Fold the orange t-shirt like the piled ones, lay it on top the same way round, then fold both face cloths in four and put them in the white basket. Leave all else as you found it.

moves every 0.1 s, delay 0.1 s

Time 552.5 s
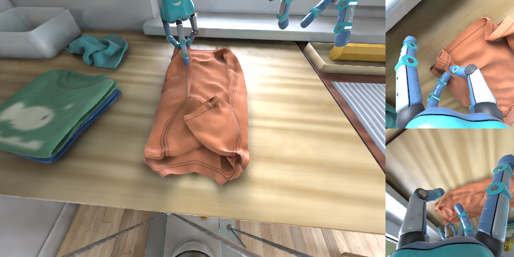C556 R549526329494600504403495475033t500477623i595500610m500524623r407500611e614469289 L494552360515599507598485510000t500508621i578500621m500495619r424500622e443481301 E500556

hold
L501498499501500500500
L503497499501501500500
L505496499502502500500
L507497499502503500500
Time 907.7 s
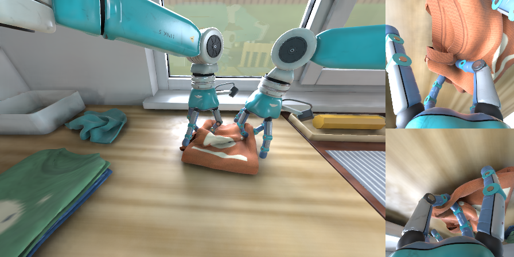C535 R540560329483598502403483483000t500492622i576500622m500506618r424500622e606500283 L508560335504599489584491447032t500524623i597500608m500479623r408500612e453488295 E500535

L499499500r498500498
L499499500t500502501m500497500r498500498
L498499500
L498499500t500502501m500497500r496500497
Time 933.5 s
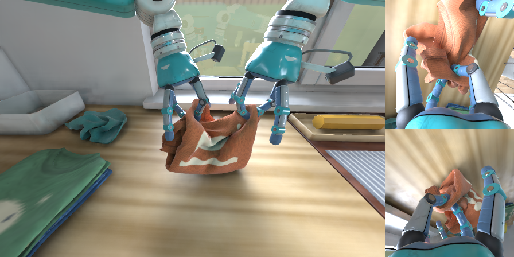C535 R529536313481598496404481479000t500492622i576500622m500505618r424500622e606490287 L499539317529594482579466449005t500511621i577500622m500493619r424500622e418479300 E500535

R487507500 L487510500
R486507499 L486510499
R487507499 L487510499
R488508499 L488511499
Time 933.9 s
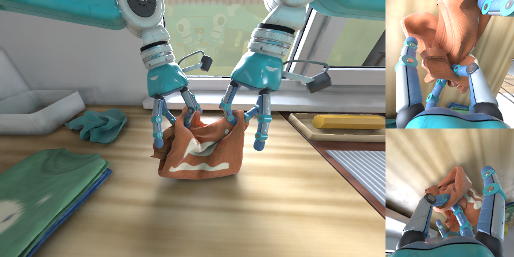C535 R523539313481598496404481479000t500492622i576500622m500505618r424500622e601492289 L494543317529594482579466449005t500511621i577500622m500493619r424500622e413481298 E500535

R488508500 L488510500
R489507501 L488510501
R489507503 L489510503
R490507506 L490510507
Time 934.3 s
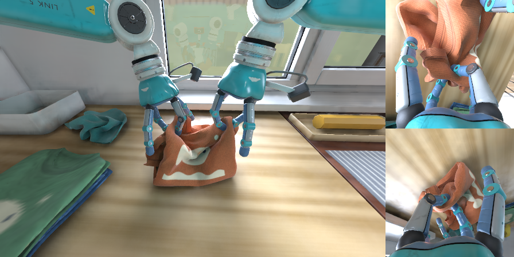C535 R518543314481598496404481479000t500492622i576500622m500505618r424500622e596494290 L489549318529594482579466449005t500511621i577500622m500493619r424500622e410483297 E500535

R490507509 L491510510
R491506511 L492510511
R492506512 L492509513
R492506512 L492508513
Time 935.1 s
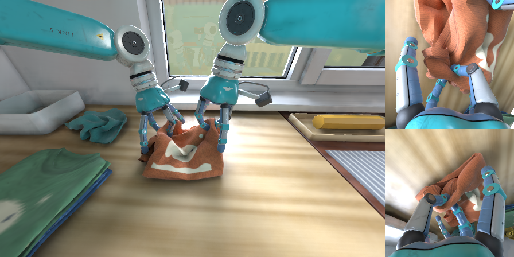C535 R511550324481598496404481479000t500492622i576500622m500505618r424500622e586497292 L482557329529594481579465449005t500511621i577500622m500493619r424500622e410489296 E500535

R497504511501501500500 L497504511
R497502508 L498503508
R498501506 L498502506
R499500503
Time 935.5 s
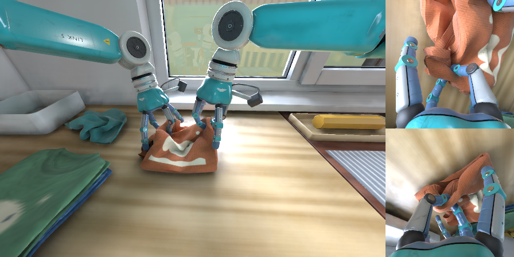C535 R509552328481598496404481480000t500492622i576500622m500505618r424500622e582497293 L481560333529594481579465449005t500511621i577500622m500492619r424500622e413490296 E500535

hold
hold
L500499500
hold
hold
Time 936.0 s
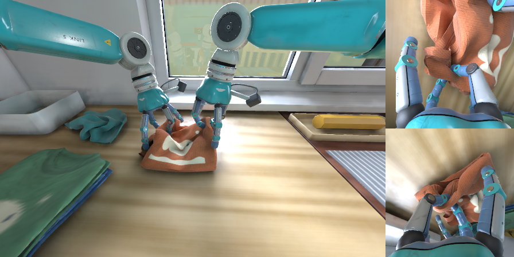C535 R509552329481598497404481480000t500492622i576500622m500505618r424500622e581497293 L481560334529594482579465449005t500511621i577500622m500492619r424500622e414491296 E500535

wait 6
R500500501
R500501502
R500502503500500499500
R501504504
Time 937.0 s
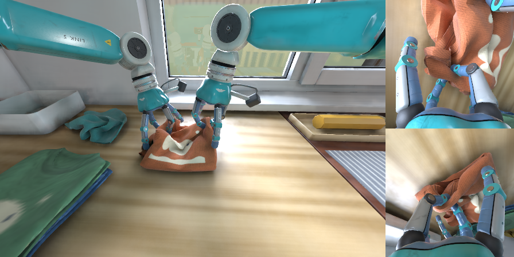C535 R509553330481598497404481480000t500492622i576500622m500505618r424500622e581497293 L481560334529594482579465449005t500511621i577500622m500492619r424500622e414491296 E500535

R501505506500500498500
R501505507
R501505507501501498500
R501506506
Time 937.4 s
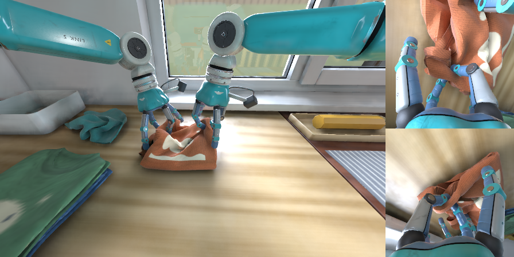C535 R510555332483599496404483480000t500492622i576500622m500505618r424500622e579497294 L481560334529594482579465449005t500511621i577500622m500492619r424500622e414491296 E500535

R501505506500500499500
R501504505500500499500
R500503504
R500502502501500499500
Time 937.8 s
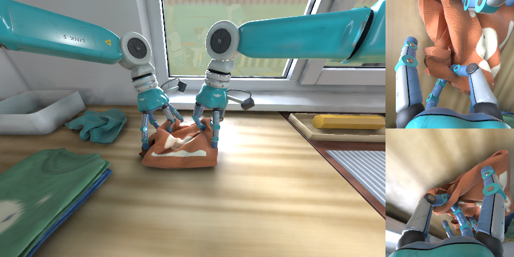C535 R510558335485599497403485480000t500492622i576500622m500505618r424500622e576498294 L481560334529594482579465449005t500511621i577500622m500492619r424500622e414491296 E500535

R500500501
hold
hold
hold
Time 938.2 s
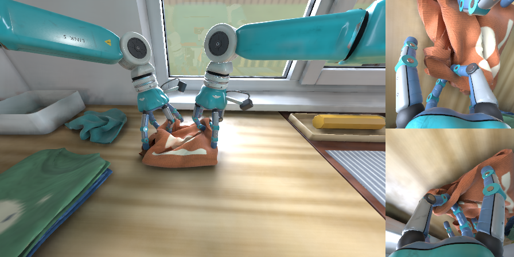C535 R510559336486599497403486480000t500492622i576500622m500505618r424500622e575498294 L481560334529594482579465449005t500511621i577500622m500492619r424500622e414491296 E500535

hold
R500500499500501500500t500517488i502500499m500482488r498500499
R500501499t500508494i509500495m500492496r491500495
R501501500t500498500i514500492m500504503r482500489
R502500500t500493501i516500490m500510505r485500491
R503500500t500493501i513500491m500512505r490500493
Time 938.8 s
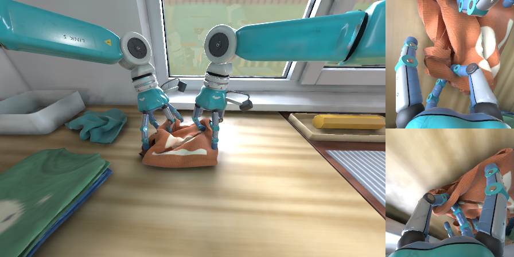C535 R511560336486599497403486481001t500491622i583500618m500505619r416500617e575498294 L481560334529594482579465449005t500511621i577500622m500492619r424500622e414491296 E500535

Rt500493501m500512504r494500495
R503499499m500510503
R503499499t500496500m500510501
R503499500i501500499
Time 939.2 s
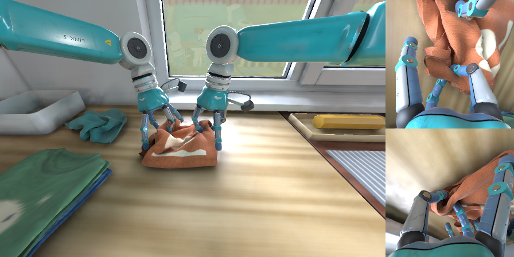C535 R512560336486599497403486481021t500483623i595500609m500518624r406500611e576498294 L481560334529594482579465449005t500511621i577500622m500492619r424500622e414491296 E500535

R502499500t500497500m500507500r498500498
R502500499
R502500499t500497500m500504500
R503499500
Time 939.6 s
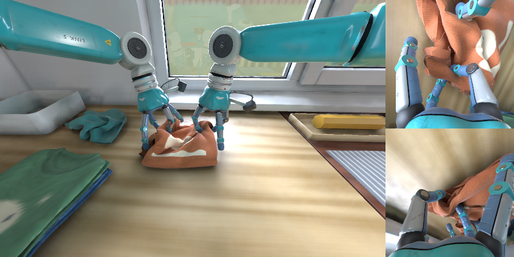C535 R513560336486599497403486481031t500480623i596500609m500525624r405500610e577499293 L481560334529594482579465449005t500511621i577500622m500492619r424500622e414491296 E500535

R503498500t500497501m500503500
Rm500501500
R502498499t500497500m500502499
R503498500m500501500
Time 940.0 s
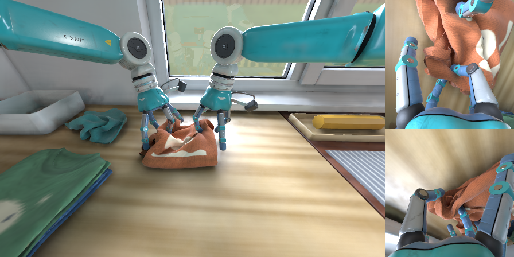C535 R514560336486599497403486481037t500477623i596500608m500528624r406500610e578499293 L481560334529594482579465449005t500511621i577500622m500492619r424500622e414491296 E500535

R503498500t500497500m500502500
R503498500m500501500
Rt500497500m500502500
R502498499
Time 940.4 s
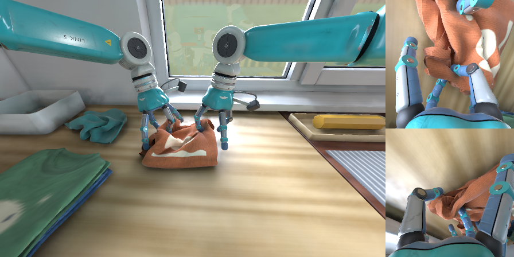C535 R515560336486599497403486481042t500474623i596500608m500530623r406500610e579498293 L481560334529594482579465449005t500511621i577500622m500492619r424500622e414491296 E500535

R503498499t500498500
R502499500m500499500
Rm500498500
Rm500497500
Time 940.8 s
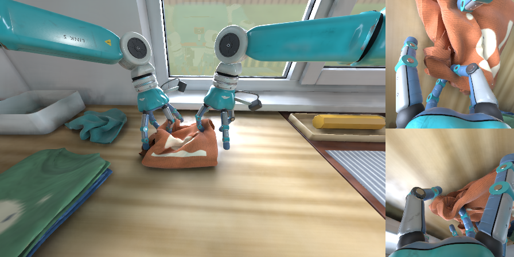C535 R516560337486599497403486481046t500472623i596500608m500531623r405500610e580498293 L481560334529594482579465449005t500511621i577500622m500492619r424500622e414491296 E500535

hold
R500497499
R500493499m500498499
R500488498
R500482497m500499500
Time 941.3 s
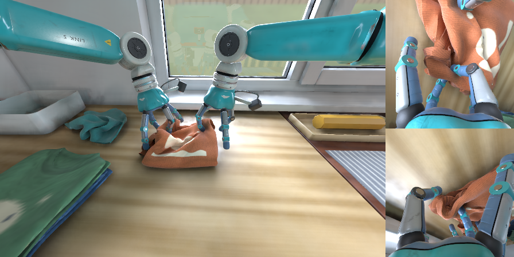C535 R516559336486599497403486481044t500472623i596500608m500529623r405500610e580498293 L481560334529594482579465449005t500511621i577500622m500492619r424500622e414491296 E500535

R500478495m500501500
R500476493
R499477491t500501500m500499500e506487503
R499481488498499499500t500506498i499500501m500492498r499500499
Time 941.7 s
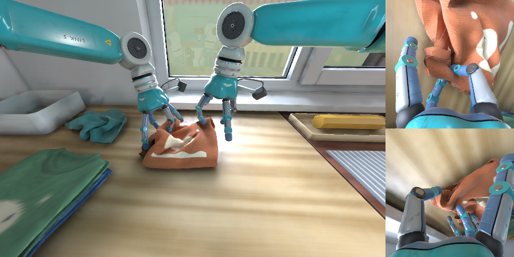C535 R516551335486599497403486481043t500472623i596500608m500528623r405500610e582495294 L481560334529594482579465449005t500511621i577500622m500492619r424500622e414491296 E500535

R498485485497497499500t500504500i499500500m500497500
R496488481496497499500t500504500i500500499m500496500r498500498
R494489477496497499500t500504499i499500501m500494499r499500499
R492490473496497499500t500502500i501500499m500498500r498500498
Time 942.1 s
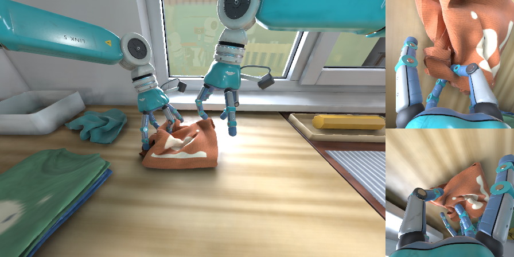C535 R515544328487599493403486479035t500476623i595500609m500524623r406500610e584491295 L481560334529594482579465449005t500511621i577500622m500492619r424500622e414491296 E500535

R491491471496497499500t500504501m500497501
R490493471495497499500t500503501m500498501
R489495472495496499500t500504500m500496500
R488497474496496499500t500505500m500495500
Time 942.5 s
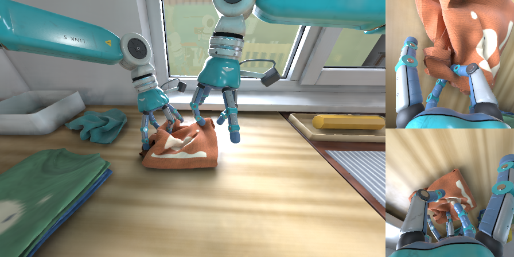C535 R511541317489599487404486475027t500480623i596500609m500521623r406500611e583491295 L481560334529594482579465449005t500511621i577500622m500492619r424500622e414491296 E500535

R487498475496496498500t500505500m500495500
R485499476496496498500t500505500m500496500
R481500476496496499500t500505500m500495500
R479501476496496499500t500504500m500495500
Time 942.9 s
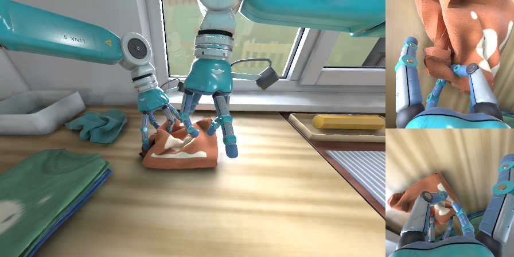C535 R505541306492598480405487470016t500486623i596500608m500515623r406500611e578493295 L481560334529594482579465449005t500511621i577500622m500492619r424500622e414491296 E500535

R478501477496496498500t500503498m500496498
R477502479496496498500t500510495i499500501m500486493r499500499
R477503482497496499500t500504500i501500500m500496500r497500498
R480504487497496499500t500501502
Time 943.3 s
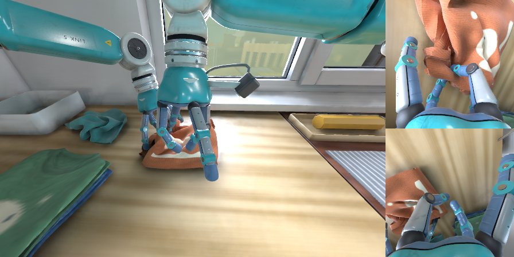C535 R495542296496596474407487465002t500492621i596500608m500508621r406500611e568495295 L481560334529594482579466449005t500511621i577500622m500492619r424500622e414491296 E500535

R483505491497497499500t500500502m500500503
R487508495498498499500t500503501i499500501m500497501
R491511498t500504500m500496500
R495511499t500505497i499500501m500492495r501500501
